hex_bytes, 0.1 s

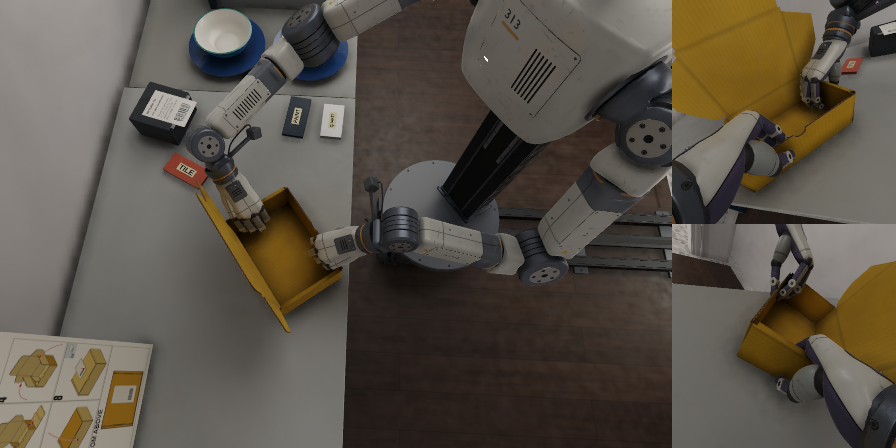R -174 934 348, 10 99 -2, 53 -8 -85, 8, tips 15 42 123, 21 63 124, 5 68 123, -13 65 121, -27 69 109. L -18 896 264, -26 94 23, 92 17 36, 0, tips 19 -43 123, 22 -56 126, 4 -52 124, -13 -49 122, -27 -49 109. Base. Camera 1728, 1 95 33, 100 -1 0

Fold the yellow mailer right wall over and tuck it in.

7FB80C7CC7FF7F47F6EAC7FA7D280D80381F7FF80080080080080F80080080E800800800800800800800FFF800800800800800800800800800800800800800800800800800800
